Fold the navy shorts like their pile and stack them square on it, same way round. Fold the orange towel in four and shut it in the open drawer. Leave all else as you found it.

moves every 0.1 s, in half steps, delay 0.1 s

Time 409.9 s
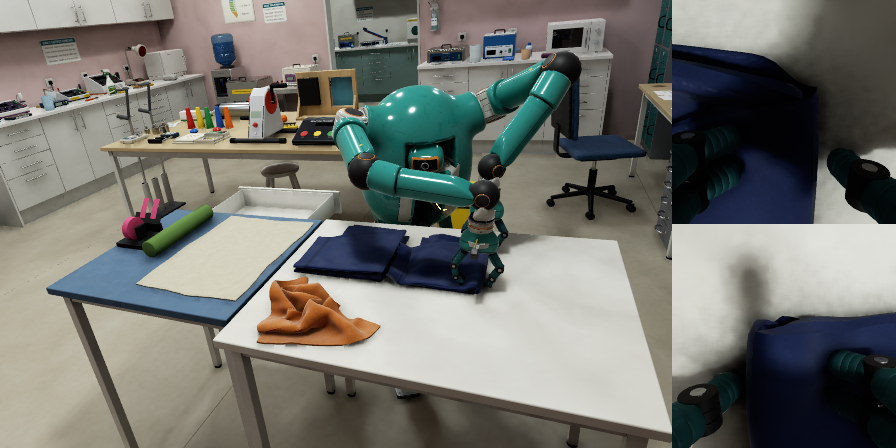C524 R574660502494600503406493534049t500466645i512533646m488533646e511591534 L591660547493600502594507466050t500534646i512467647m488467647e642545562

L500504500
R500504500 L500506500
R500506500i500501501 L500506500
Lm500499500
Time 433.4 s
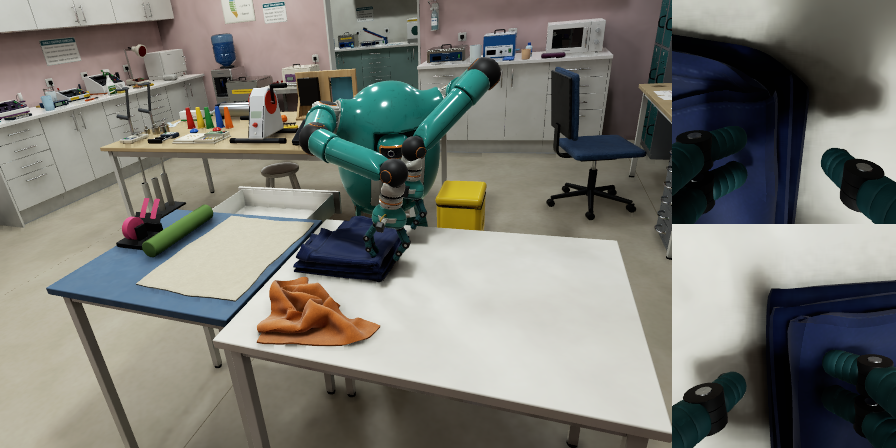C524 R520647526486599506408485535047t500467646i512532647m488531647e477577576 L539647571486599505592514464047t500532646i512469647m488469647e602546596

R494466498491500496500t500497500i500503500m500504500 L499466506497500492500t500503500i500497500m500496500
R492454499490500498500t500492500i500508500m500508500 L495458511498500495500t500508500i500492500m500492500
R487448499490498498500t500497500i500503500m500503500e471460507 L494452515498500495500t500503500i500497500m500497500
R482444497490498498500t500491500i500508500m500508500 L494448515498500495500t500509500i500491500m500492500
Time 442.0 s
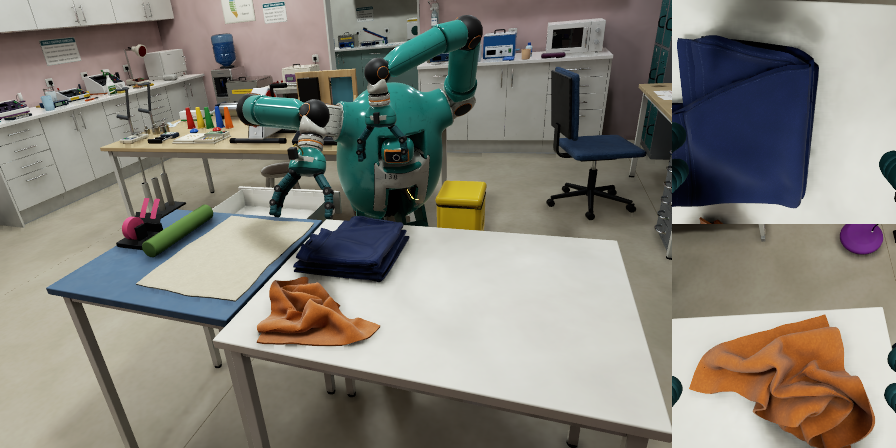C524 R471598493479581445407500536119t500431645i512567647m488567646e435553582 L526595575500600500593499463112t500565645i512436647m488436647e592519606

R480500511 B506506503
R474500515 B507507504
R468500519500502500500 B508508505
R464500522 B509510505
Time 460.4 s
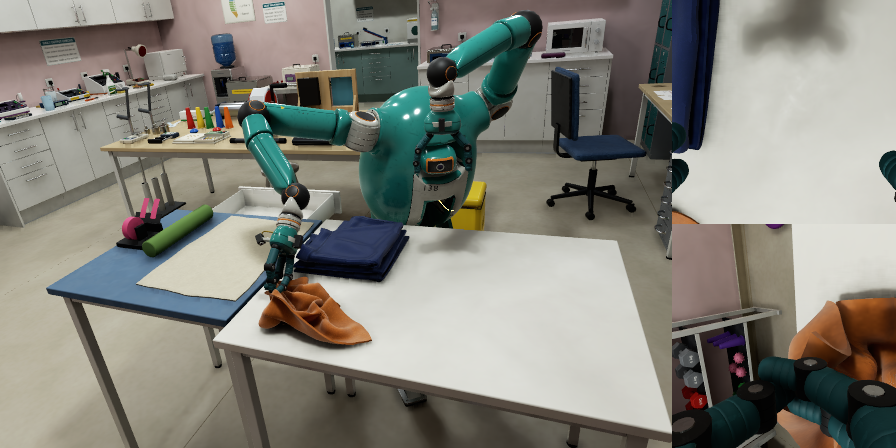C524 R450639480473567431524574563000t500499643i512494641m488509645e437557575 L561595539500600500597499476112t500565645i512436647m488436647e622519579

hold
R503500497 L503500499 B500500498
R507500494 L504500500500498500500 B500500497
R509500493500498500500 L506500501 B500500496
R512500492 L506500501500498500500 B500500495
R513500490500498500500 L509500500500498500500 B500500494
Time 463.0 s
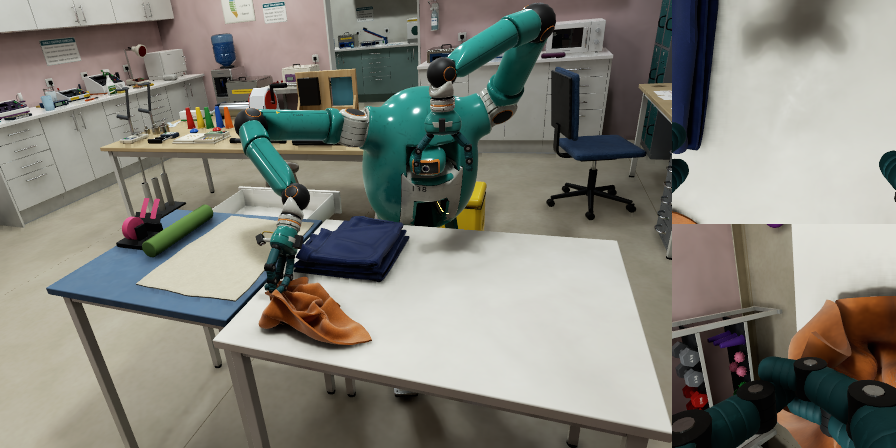C524 R450639480473567431524574563000t500499643i512494641m488509645e433564577 L562595539501600499597499477112t500565645i512436647m488436647e627515569

R551498463500490500500 L530502500500492500500 B500499477
R550500465500490500500 L532500501500490500500 B500499476
R551498463498490499500 L530498500500490500500 B500500476
R551500463500490500500 L530500500500490500500 B500500476
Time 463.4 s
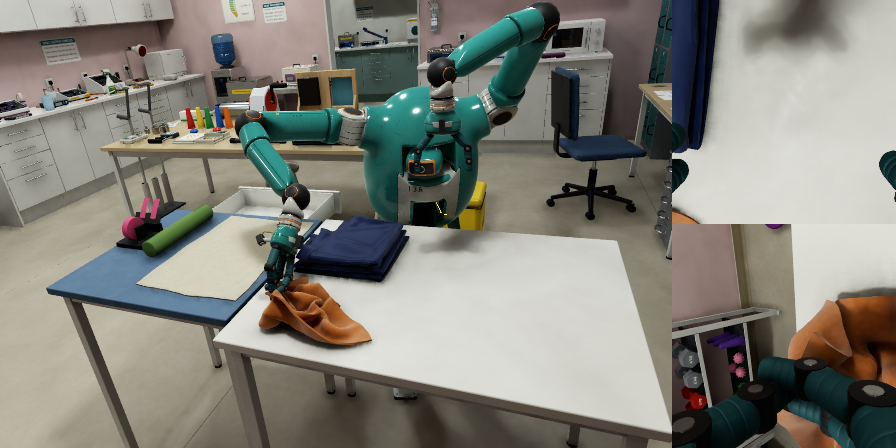C524 R449639480472567431524574562000t500499643i512494641m488509645e433565578 L561595539500600499597499476112t500565645i512436647m488436647e628514566

R553500462500490500500 L533500499500490500500 B500500475
R552500461500490500500 L532500501500490500500 B500500475
R551502463500490500500 L532500501500490500500 B500500476
R553500464500490500500e522502464 L532500501500490500500 B500500476
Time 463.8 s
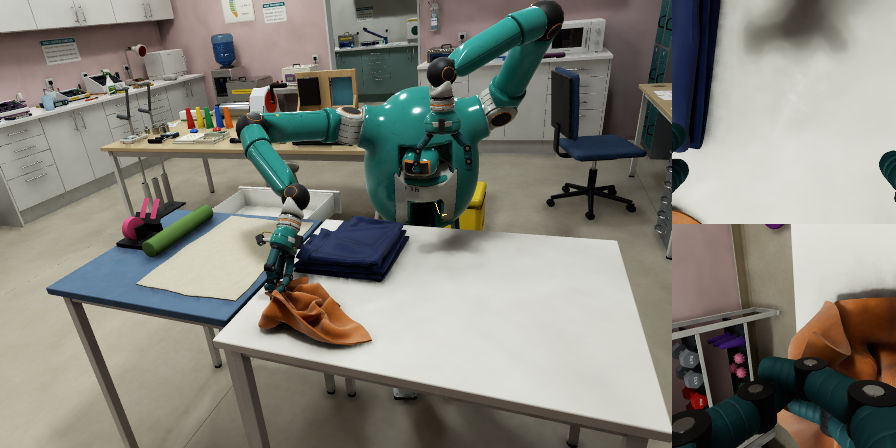C524 R449639480473567431524574562000t500499643i512494641m488509645e433567579 L561595539500600499597500476112t500565645i512436647m488436647e629513562

R553500464500490500500e526498461 L532500501501490498500 B500500475
R551500463500490500500 L530500500500490500500 B500500475
R549500462500490500500 L530502500500492500500 B500500476
R551500463500490500500 L530500500500492500500 B500500476
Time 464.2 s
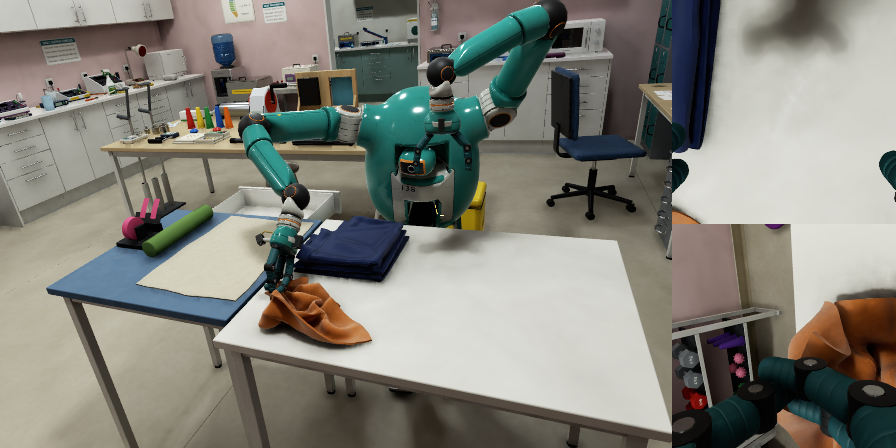C524 R449639480473567431524574563000t500499643i512494641m488509645e435568581 L561595539500600499597500476112t500565645i512436647m488436647e630513559

R550500465498490499500 L530500500500490500500 B500500477
R547500466498492499500 L530500500500490500500 B500500477
R547500466500492500500 L530500500501492498500 B500500477
R547498466500490500500e526498465 L529500499501492498500 B500500477
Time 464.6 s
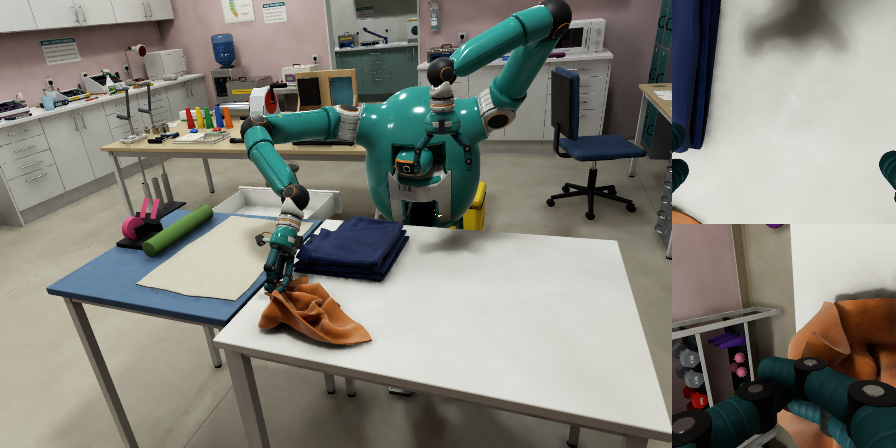C524 R449639480472567431525574562000t500499643i512494641m488509645e436570583 L561595539500600499597500476112t500565645i512436647m488436647e631513556

R545500467500490500500 L529500499500492500500 B500500478
R545500467500492500500 L529500499500490500500 B500500479
R544500469500492500500 L526500500500492500500 B500500480
R541500470500492500500 L524500500500492500500e522498510 B500500480
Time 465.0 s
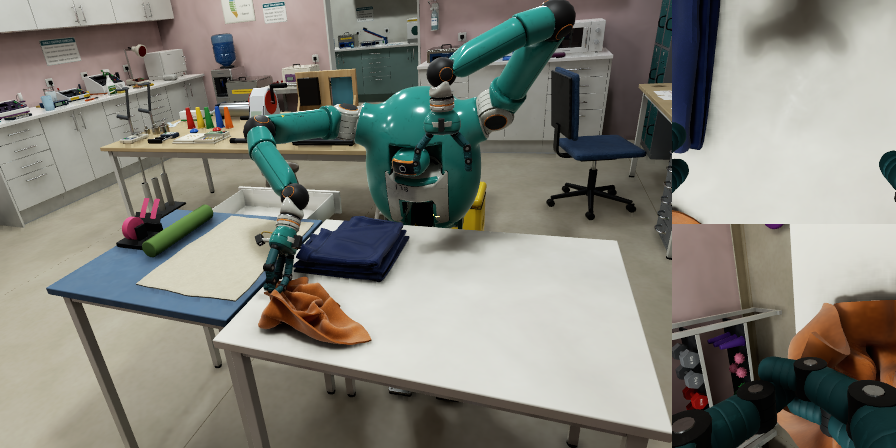C524 R449639480472567431525574562000t500499643i512494641m488509645e438570584 L561595539501600499597499476112t500565645i512436647m488436647e631514553

R539500471500492500500 L524500500500492500500e521498511 B500500481
R539500471500492500500 L523500501500492500500 B500500482
R535502474500494500500 L524502500500494500500 B500500483
R535498474500494500500 L522498499500494500500 B500500483
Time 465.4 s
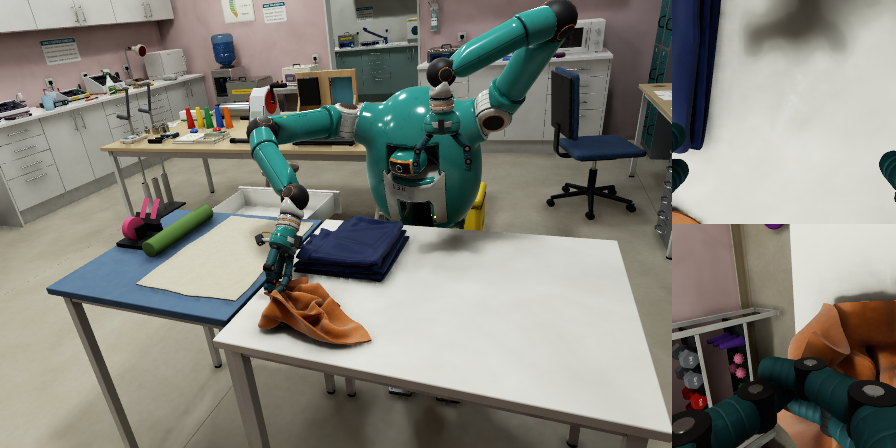C524 R449639480473567431524574563000t500499643i512494641m488509645e440572585 L561595539500600499597500476112t500565645i512436647m488436647e632514551

R532500477500494500500e520498478 L520500500501494498500 B500500484
R531500479498494499500 L518500499500494500500 B500500485
R529500478500494500500 L517500501500494500500 B500500486
R528502480500494500500 L517500501 B500500487
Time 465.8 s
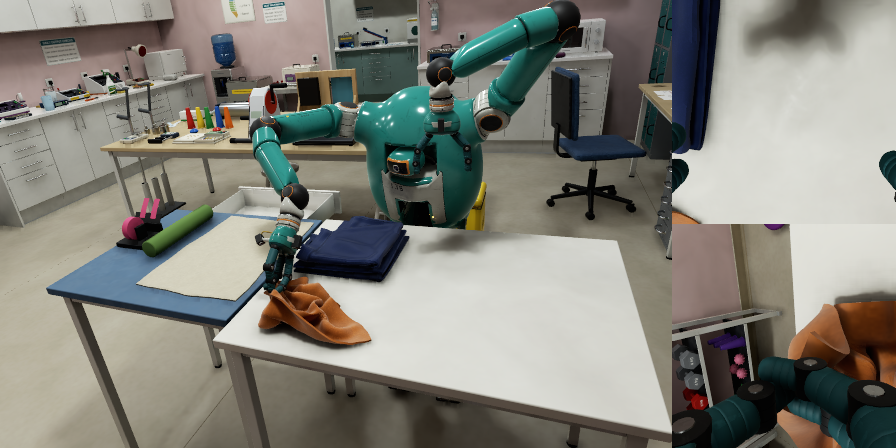C524 R449639480472567431525574562000t500499643i512494641m488509645e442572586 L561595539500600499597500476112t500565645i512436647m488436647e632515548

R523498482500496500500 L515500500500496500500 B500500488
R522500484500496500500 L513500499500494500500 B500500489
R520498485500496500500 L512500498 B500499491
R516500487500496500500 L511500500500498500500 B500499492
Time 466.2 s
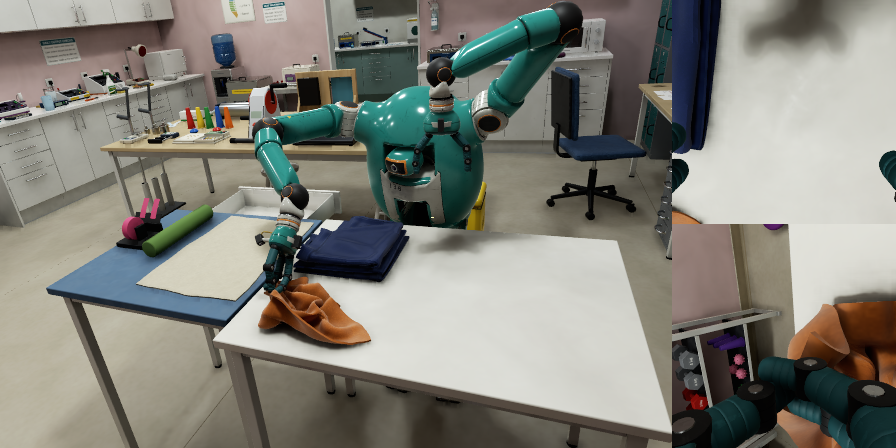C524 R449639480472567431525574562000t500499643i512494641m488509645e443573587 L561595539500600499597500476112t500565645i512436647m488436647e632516546

R514500488 L508500501500498500500 B500500493
R513500490500498500500 L509500500500496500500e511510496 B500501493
R512500492 L507500499 B500500495
R509500493500498500500 L505500498 B500500496
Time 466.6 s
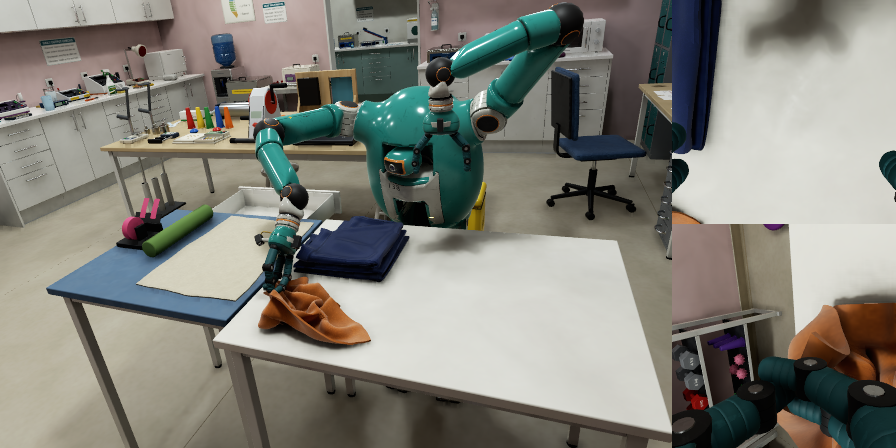C524 R448639480472567431525574562000t500499643i512494641m488509645e443574588 L561595539500600500597500476112t500565645i512436647m488436647e633517544

R504498495 L502500501
R503500499 B500500498
hold
hold
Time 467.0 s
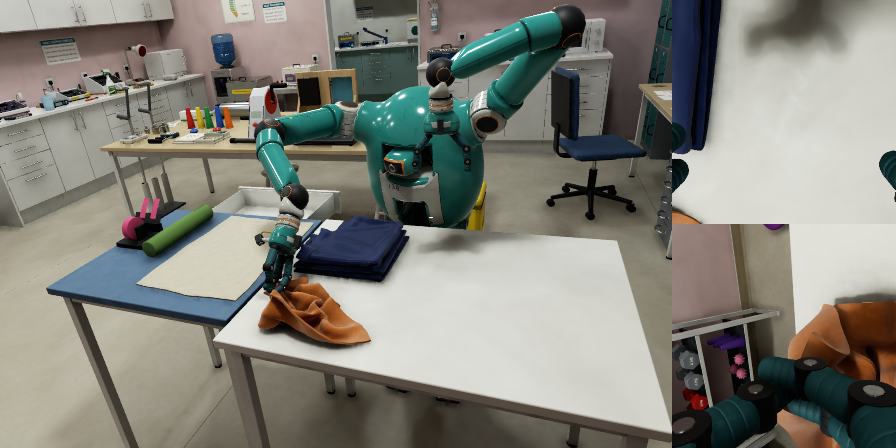C524 R448639480472567431525574562000t500499643i512494641m488509645e444574588 L561595539500600499597500475112t500565645i512436647m488436647e633517544

hold
R500500500
L499500497t500499500i500501500m500502500
L490500487498502499500e492506488
L480502472497504501500t500497500i500503500m500503500e484514478
L465504454496506500500t500496501e473520467
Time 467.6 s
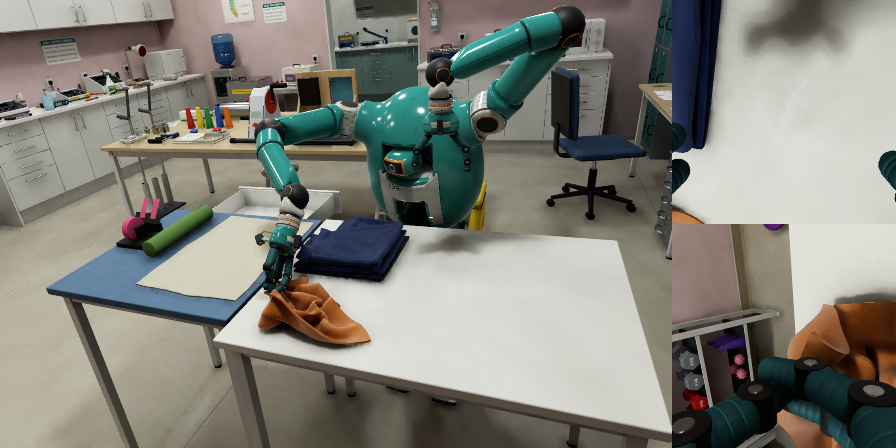C524 R449639480472567431525574562000t500499643i512494641m488509645e444574588 L559595537500600499597499474110t500564645i512437647m488437647e631519542

L456508440495508502500t500488502i500508502m500507502e464528458
L449512432492510503500t500497500i500504500m500504500e457524464
L447516431492510503500i500504500e450514474
L446520433492510503500t500502499i500502499m500501499
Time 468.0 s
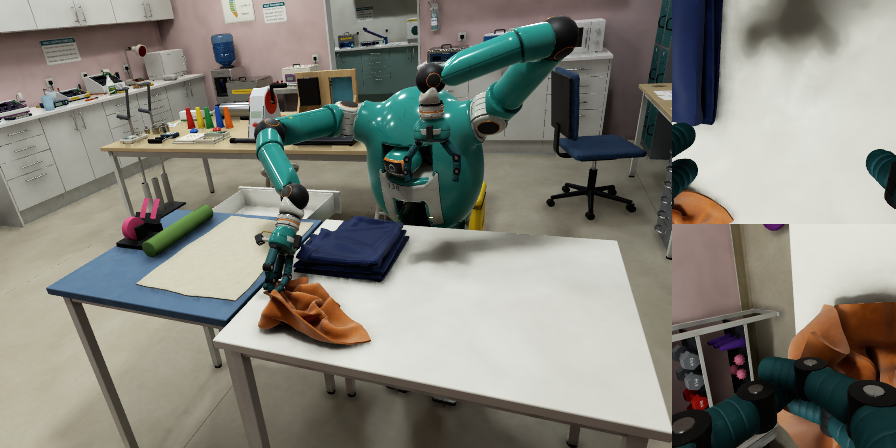C524 R449639480472567431525574562000t500499643i512494641m488509645e444574588 L549597523499600495595499468097t500557646i512443647m488442648e622524534

L446520433492512503500t500499499i500503499m500503499
L448526434490512502500t500497500i500504500m500504500
L449530437490510502500t500496500i500505500m500504500
L450532439492510503500t500496500i500505500m500505500
